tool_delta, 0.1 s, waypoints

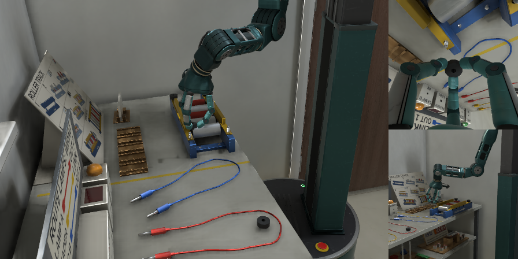R -30 493 985, -15 97 -19, 61 -6 -79, 24, tips 0 -19 152, 18 10 152, -18 11 152. Base. Camera 603, -2 46 89, 100 5 0

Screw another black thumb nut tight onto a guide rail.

R505481499502522464485t500510496i487493494m513493494 B500500500
